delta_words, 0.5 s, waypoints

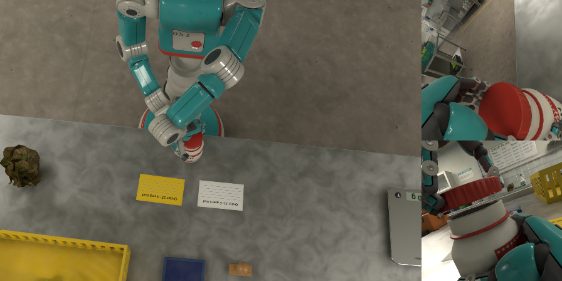R 60 1282 473, 90 16 -41, -37 -21 -90, 63, tips 11 0 83, 14 77 76, 3 74 81, -8 72 79, -18 71 66. L 55 1220 468, 0 100 0, -81 0 -58, 55, tips 10 2 82, 13 -63 83, 3 -63 83, -8 -59 80, -18 -60 72. Camera 1337, 8 93 35, 100 -9 0

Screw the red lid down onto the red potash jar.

R down 1 tipaway 0 close 13t499542491i498486504m501477501r501489502l500500500 L right 1 down 13 tipaway 0 close 15t501478500i500513501m500508500r500504500l500500500
